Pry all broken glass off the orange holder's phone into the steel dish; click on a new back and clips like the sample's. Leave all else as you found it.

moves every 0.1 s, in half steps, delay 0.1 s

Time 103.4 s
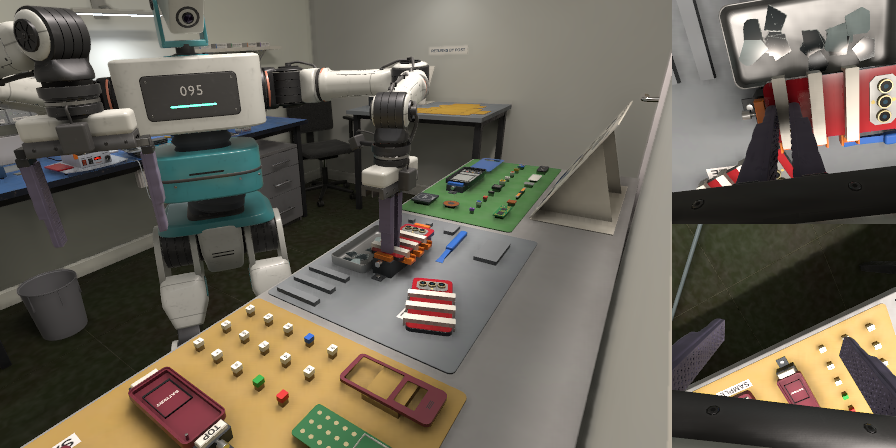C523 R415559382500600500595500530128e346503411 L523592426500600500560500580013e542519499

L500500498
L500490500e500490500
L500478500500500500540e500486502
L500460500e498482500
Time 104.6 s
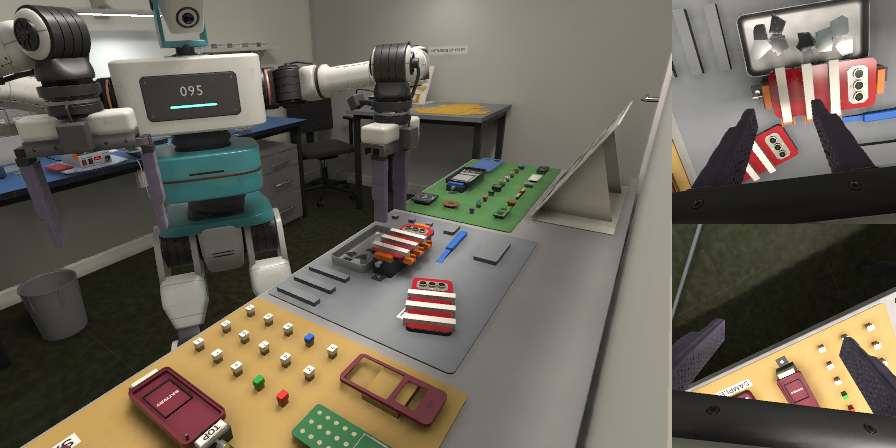C523 R415559382500600500595500530128e346502411 L523573426500600500560500580060e542511499

hold
hold
hold
hold
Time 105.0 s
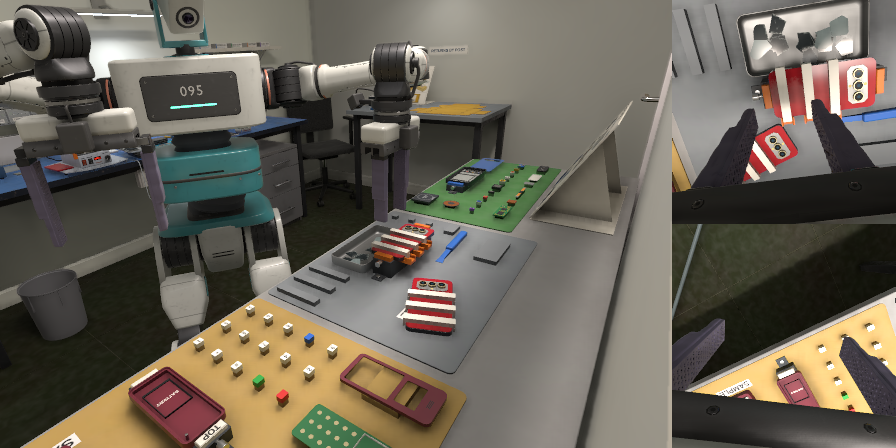C523 R415559382500600500595500530128e346502411 L523573426500600500560500580060e542511499

hold
hold
hold
hold
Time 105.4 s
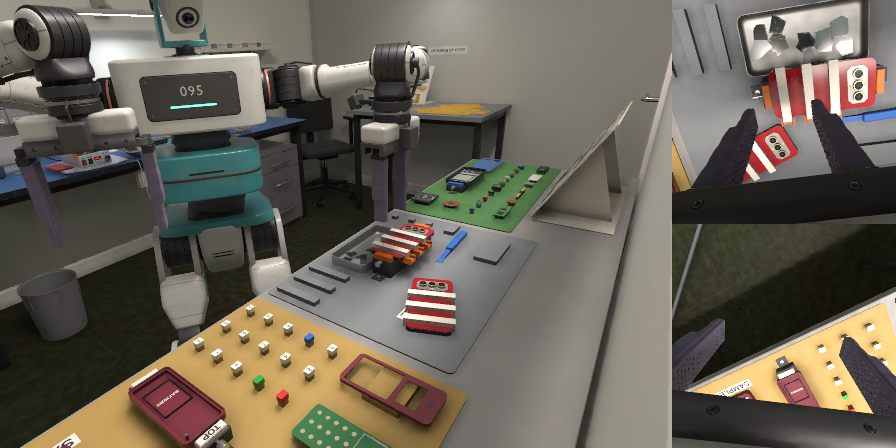C523 R415559382500600500595500530128e346502411 L523573426500600500560500580060e542511499

done
